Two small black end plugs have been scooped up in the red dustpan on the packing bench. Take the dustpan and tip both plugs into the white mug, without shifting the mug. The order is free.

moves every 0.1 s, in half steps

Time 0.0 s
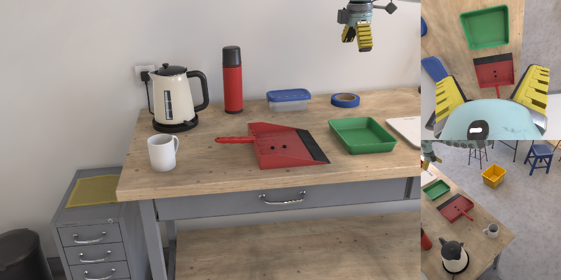C527 R600571527500600501506501400087e572515497

R500500500500500500460
R488506504
R469514509
R444522515499500497500
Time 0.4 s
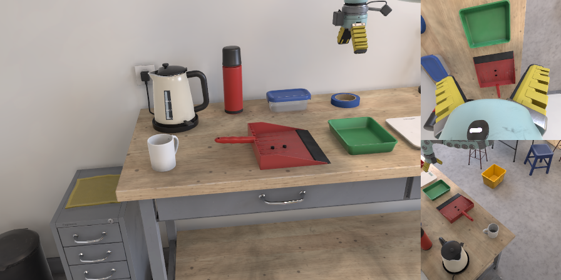C527 R596573528500600500506500400087e570516498

R427530521500500496500
R411536524500500496500
R405538518500500496500
R417532511500500496500
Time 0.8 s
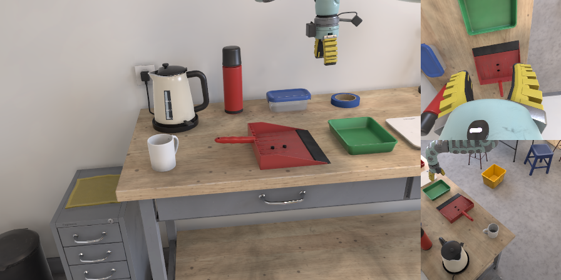C527 R578581532503600500506500400060e556520499

R441522509
R459516506499500497500e471514494
R460516504e490532482
R460516501499500497500e498538480
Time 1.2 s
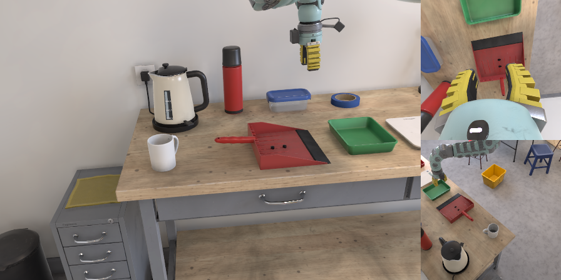C527 R568584534506600500506500400048e549524497

R446522500e496538476
R420530501501500498500e489542475
R404540496500498496500e486552480
R398542490e481552484
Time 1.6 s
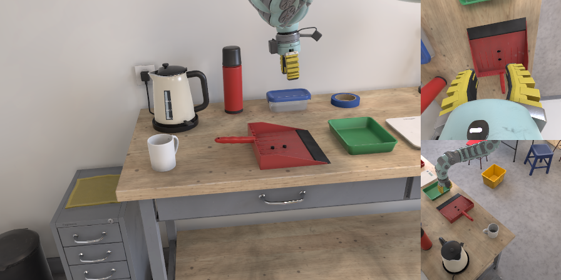C527 R551591533509600501507500400048e547533493

R401538487501500498500
R401536483499502497500
R403538479500502496500
R402538476500500496500
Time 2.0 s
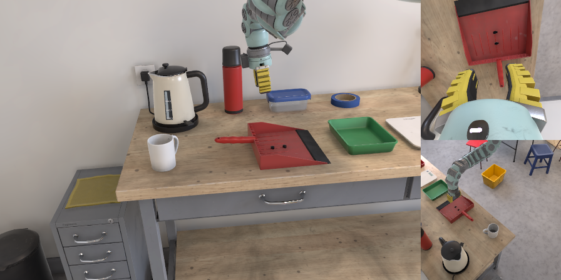C527 R530599530511599501506500400048e537541490

R409534473
R413530474501500498500
R432524478502500497500
R448518483
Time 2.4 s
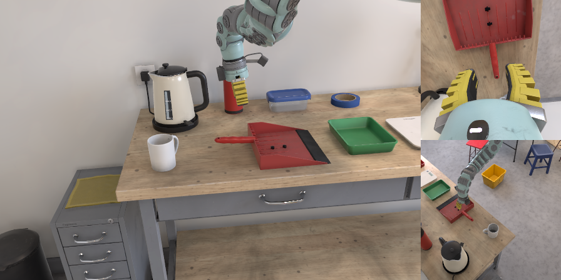C527 R514605525514599501507500400048e525545488

R469512489
R487506495498500499500
hold
R499498502500500500500
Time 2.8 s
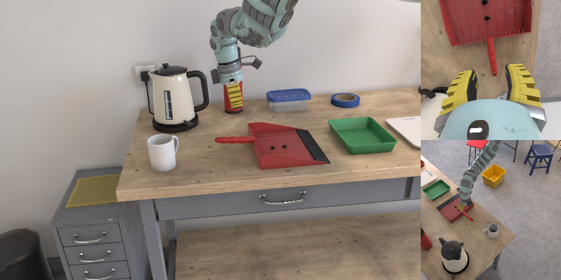C527 R511606523514599501507500400048e522546487

hold
R502504501
R502516501e500516500
R500532500e500532500
R499546497e503548499
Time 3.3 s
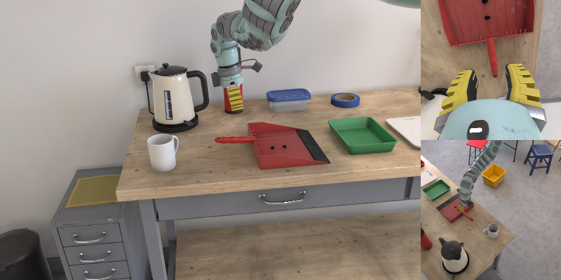C527 R511610524514599501507500400048e522549487

R500554500e497550498
R500556500e494548499
R500552500e498548499
R498546499e501548498
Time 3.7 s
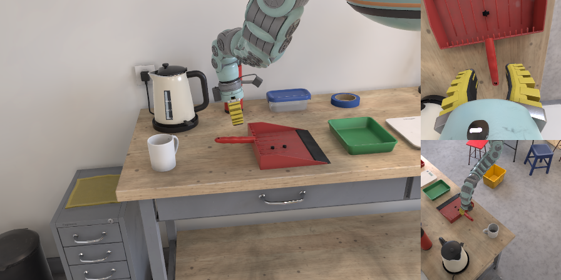C527 R511621523514599501507500400048e521560487

R500540500e500542500
R502538501e503540499
R502532501e506542501
R498518499
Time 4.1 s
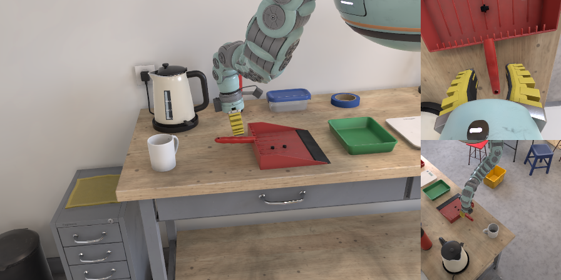C527 R511629523514599501507500400048e522569487

hold
R499500502
hold
hold
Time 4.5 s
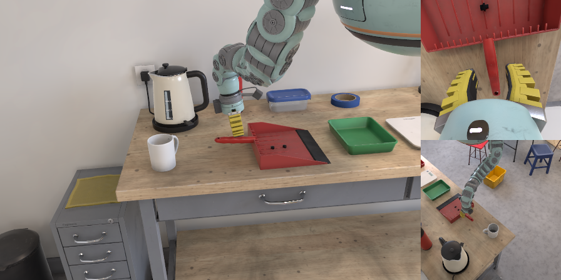C527 R511630523514599501507500400048e522569487

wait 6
R500502500
R504510500501500494500
R507518500501500487500
R507534500500500484500
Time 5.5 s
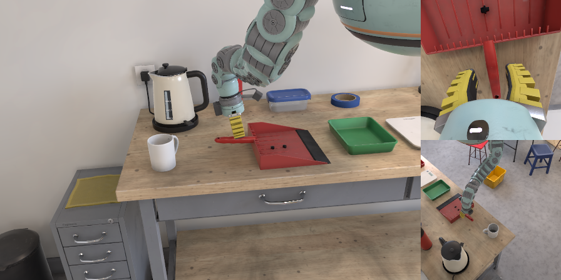C527 R512632523518598501507500400048e519570487

R512548500501500482500e448510497
R511554497502500485500e451514503
R507550497502500489500e458504508
R504540498e470498515
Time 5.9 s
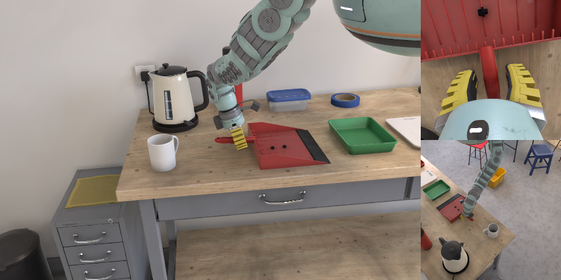C527 R514642523528596501506500400048e508571488

R500528500501498498500e484496516
R501516503e494498510
hold
hold
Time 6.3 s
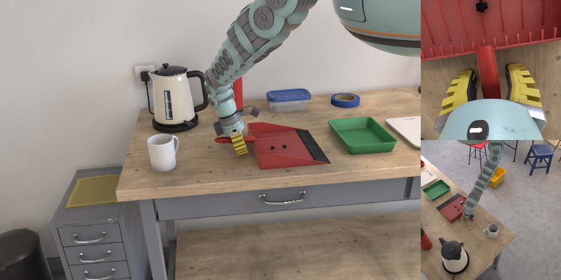C527 R514646523529596502507500400048e506571491

R498500499500500500460
R498500499500500500460
R500500500500500500460
hold
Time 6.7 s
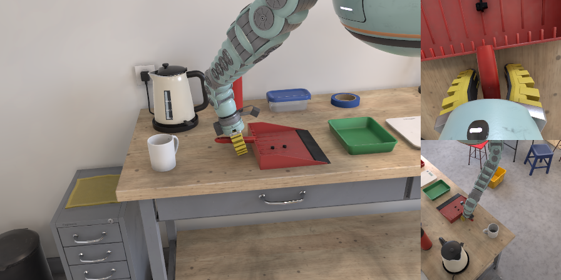C527 R514646523529596502507500400042e506571490

R500500500500500500460
R500500500500500500466
hold
R500500500
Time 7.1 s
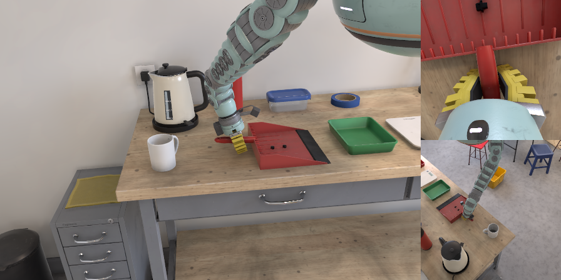C527 R514646523529596502507500400011e506571490

hold
hold
hold
hold
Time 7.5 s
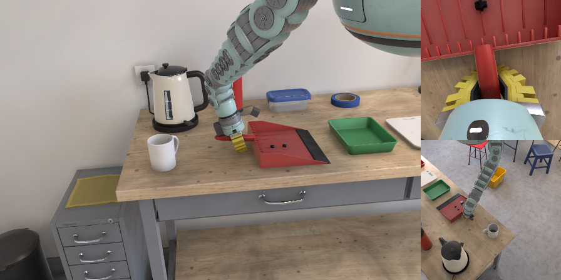C527 R514646523529596502507500400000e506571490

hold
hold
R500476500501500494500
R502450501502500485500
R499422502502500478500
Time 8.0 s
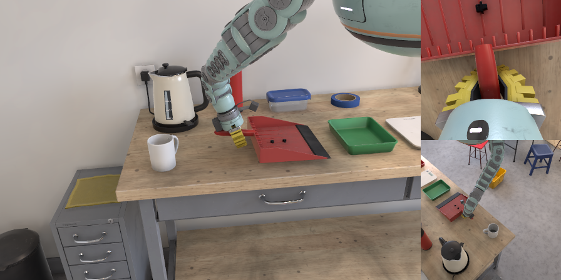C527 R514640523535594503507500400000e503568489

R501408503502500473500
R497414501503498476500
R501434498501500479500
R502462501501500487500
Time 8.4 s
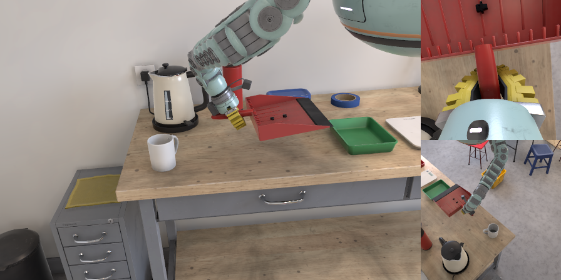C527 R514624523548588503507500400000e496559486

hold
hold
hold
R500498500499500497500
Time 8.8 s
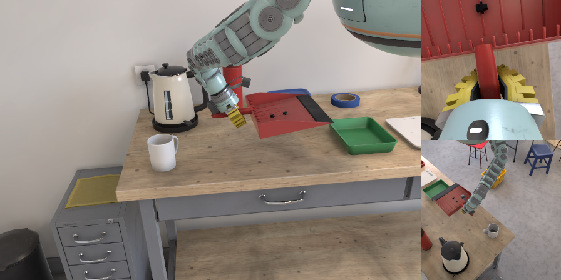C527 R514623523548587504507500400000e496559486

R497496498
R479486488499494497500
R458476473501490498500
R434464458501484498500
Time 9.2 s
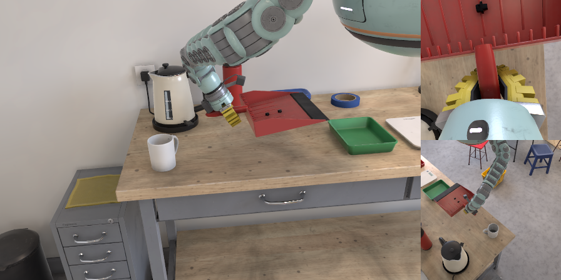C527 R508620520548588506512501401000e492556482

R424460448500482496500
R417462443500480496500e436452439
R415466440499478497500e435442445
R413466439499476497500
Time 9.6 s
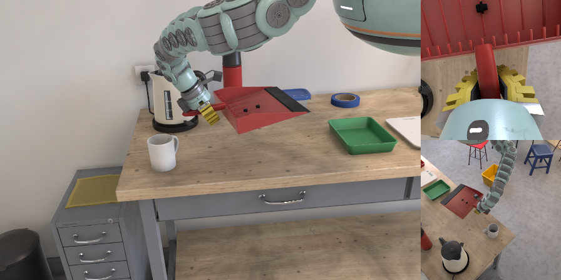C527 R490613507547587514527500404000e480545470

R413466439501476498500
R418470439505476499500e451438454
R413470439506474501500e452432460
R403464433507470504500e456442446
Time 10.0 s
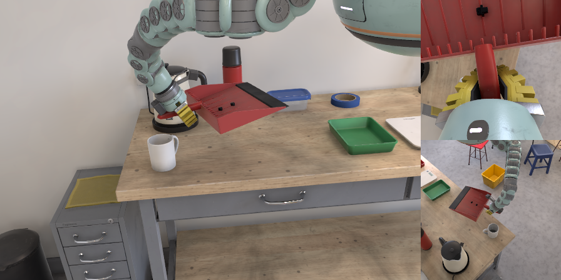C527 R472607494542587524544503410000e470535459

R402460430509470505500e465462426
R422468439512474503500
R419470437513472505500
R415470435512470507500
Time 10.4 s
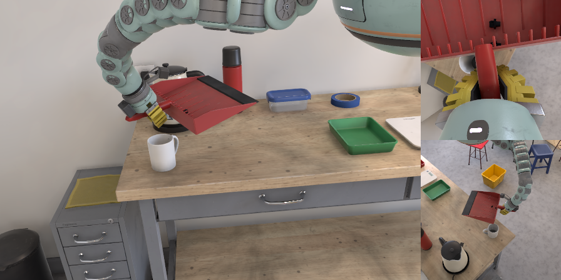C527 R454600481532586539561513422000e464529444

R417470436513470510500
R417472436513468510500e489498421
R418474435514466511500
R420476438513466513500
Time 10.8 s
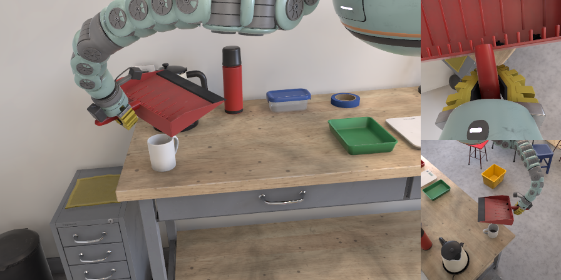C527 R437594467514584552576525440000e461528428

R419478440511466513500
R420480443509466512500
R421482446509466512500
R422486451505466510500
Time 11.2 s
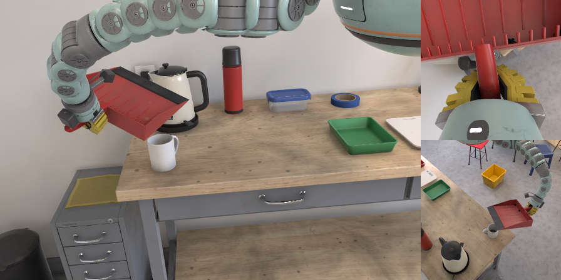C527 R420590455492581558585535462000e459528417

R425490458503468507500
R436494466502472504500
R453496474501480503500
R475498487500490500500
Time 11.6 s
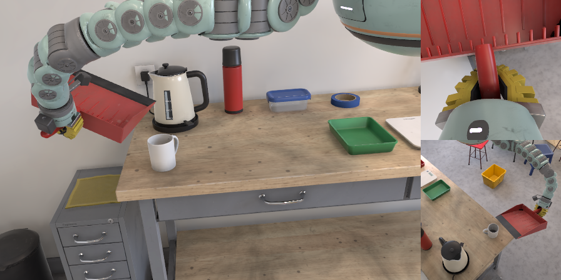C527 R408589448480581555590538478000e456529415

R490498497500496500500
hold
hold
hold
hold
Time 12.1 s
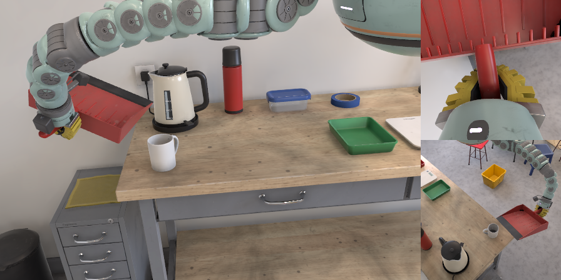C527 R407589448479581555590538478000e455529415

R500504507493502503500
R501510514484504507500
R501512522476504509500
R502508524472504511500e504474551
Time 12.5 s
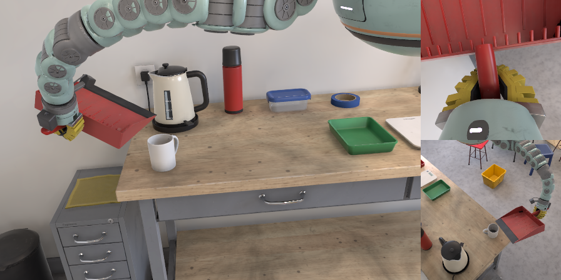C527 R408592452475587543587539471000e455526421

R502502532469506512500e505476561
R501494533469506512500e508474565
R503484534473504510500e510472564
R504476533476504509500e513472559
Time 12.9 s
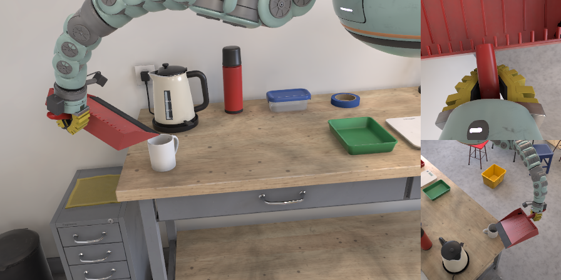C527 R408590458468592524583539460000e457520435

R504472533477504507500e515478549
R503468534480504507500e516488535
R504466533483504506500e518496525
R507464532483502506500e518496525
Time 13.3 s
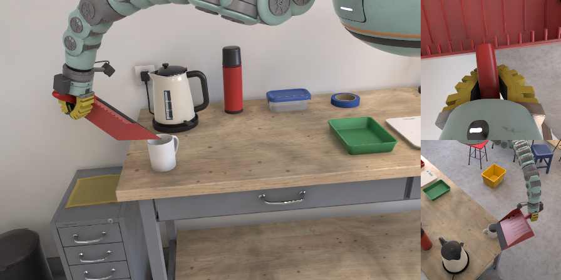C527 R410584465464593510579536451000e461516444

R506460534481502508500e518494529
R506460536481502508500e515494533
R508464537481504508500e513496536
R507464539481504508500e509496543
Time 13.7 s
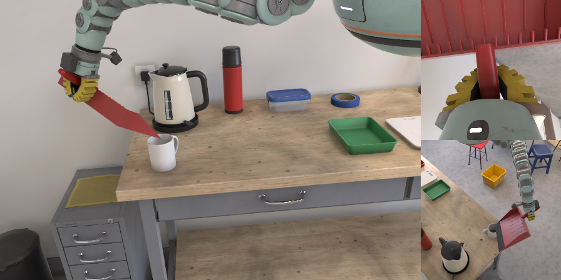C527 R411576473458591497576533444000e465515451

R508468542483504506500e510496546
R510468541483502506500e510500546
R510470538483502509500e511506544
R508474537486502508500e511506539
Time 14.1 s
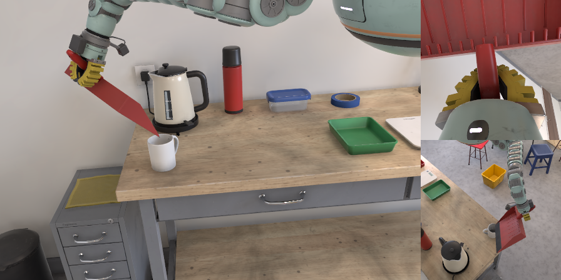C527 R413569481453587485573529438000e467515461

R507488523491502504500e507504527
Re502504508
hold
hold
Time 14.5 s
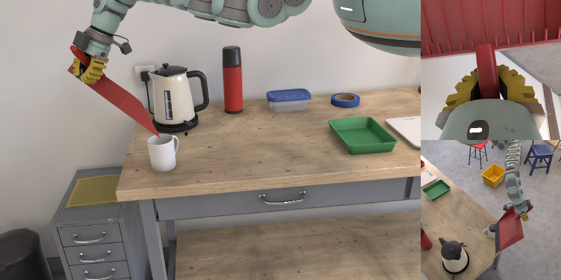C527 R414569483452586483572528437000e468516464

hold
hold
R495504490508500495500e492514479
R488510477517500491500
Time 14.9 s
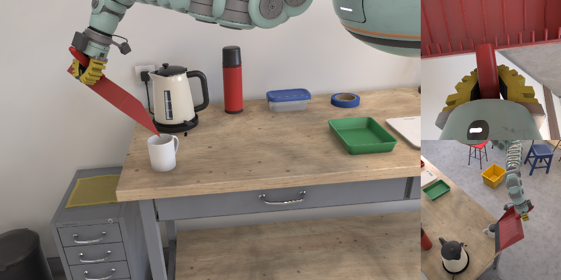C527 R413569482454587486573528438000e468517463

R487518464524500487500
R490526462528504484500
R498534464531506484500
R509540470532508482500
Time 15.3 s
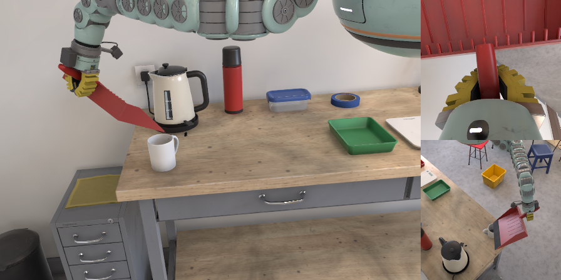C527 R412575474464593505574532441000e464523449

R521544480530510481500e504558446
R532546489528514480500e508558456
R547550503525518478500e511548467
R555548514520520479500e515546483
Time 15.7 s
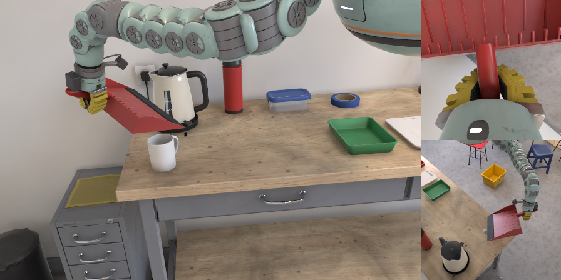C527 R420586472480595525573532439000e466534440

R552536522515518483500e526556511
R544526520508514486500e528554531
R539522516504510489500e526542534
R537522515503510490500e524532531
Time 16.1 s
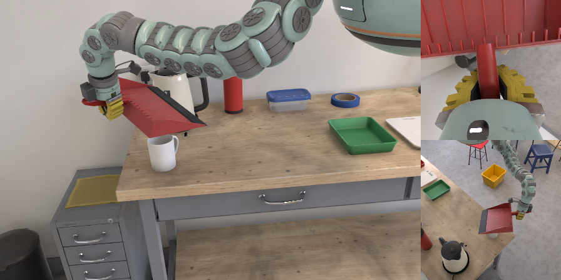C527 R429591476490594532569529434000e471544444

R546524521503514488500e523530535
R563528535502518485500e533534555
R583536545500522484500e548538571
R590540549498524485500e556538573
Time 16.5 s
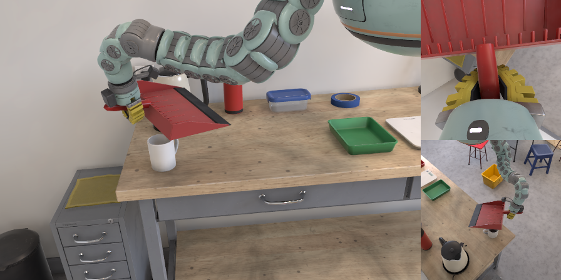C527 R443598483504594533562524425000e479551455

R591540550498526485500
R589534553496526488500
R592532553494524487500e556530559
R589530553495522490500
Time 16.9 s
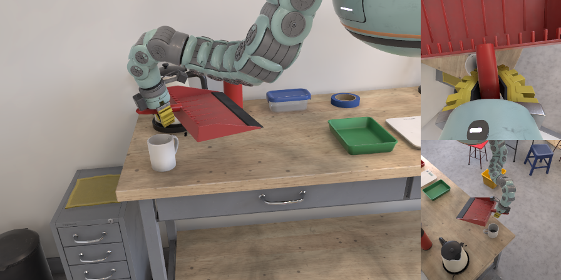C527 R462606494518595528549516414000e491557468

R588532552493522491500
R590534552493524491500
R590536552493522491500
R587536550492520493500
